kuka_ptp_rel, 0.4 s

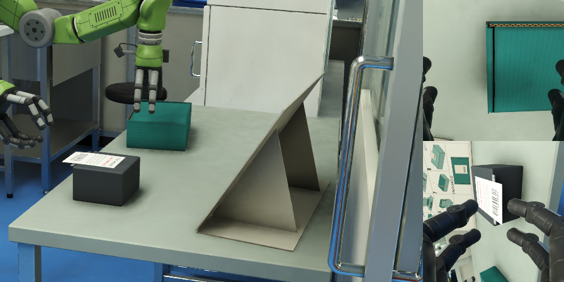R joints -19 -52 15 128 140 42 23, 396 -171 927, 87 -1 -49, -49 0 -87, 30, tips 19 -23 147, 18 23 146, -18 23 146, -18 -23 146. L joints -2 0 50 63 114 152 37, 526 192 932, -1 5 -100, -17 98 5, 126, tips 19 74 147, 18 -74 146, -18 -74 147, -18 74 147. Torso joints 754. Base. Camera 1034 -1456 1342, -19 94 -29, 97 22 6

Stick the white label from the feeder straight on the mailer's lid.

R: PTP_REL {A1 2.01, A2 -0.31, A3 0.04, A4 -0.09, A5 2.79, A6 -1.61, A7 -2.08}
R: GRIP(30.1)
L: PTP_REL {A1 -0.68, A2 0.01, A3 0.19, A4 -0.14, A5 -0.51, A6 0.25, A7 0.34}
SET_base({forward -0.1, left 1.0, turn_left 0.02})
